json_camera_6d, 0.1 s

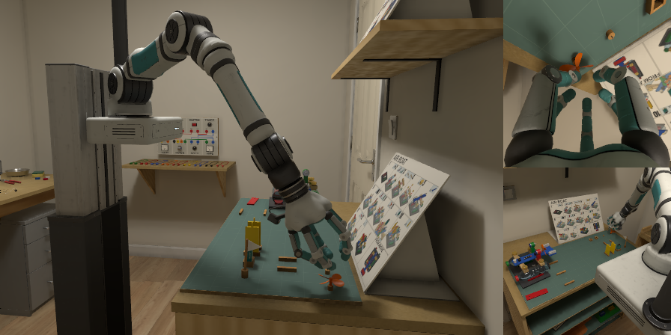R 172 187 767, 51 85 7, 85 -50 -18, 41, tips 0 -29 147, 27 -9 147, 17 23 146, -17 23 146, -28 -9 147. Base. Camera 1245, 1 -99 -15
{"arm": {"position": [0.172, 0.187, 0.767], "rotation": [0.122, -0.151, 0.981, 0.849, -0.497, -0.182], "gripper": 0.041, "thumb": [0.000, -0.029, 0.147], "index": [0.027, -0.009, 0.147], "middle": [0.017, 0.023, 0.146], "ring": [-0.017, 0.023, 0.146], "little": [-0.028, -0.009, 0.147]}, "base": [0.000, 0.000, 0.000]}

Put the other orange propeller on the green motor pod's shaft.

{"arm": {"position": [0.171, 0.192, 0.768], "rotation": [0.122, -0.151, 0.981, 0.848, -0.497, -0.182], "gripper": 0.042, "thumb": [0.000, -0.028, 0.146], "index": [0.027, -0.009, 0.146], "middle": [0.017, 0.023, 0.146], "ring": [-0.017, 0.023, 0.146], "little": [-0.028, -0.009, 0.147]}, "base": [0.000, 0.000, 0.000]}
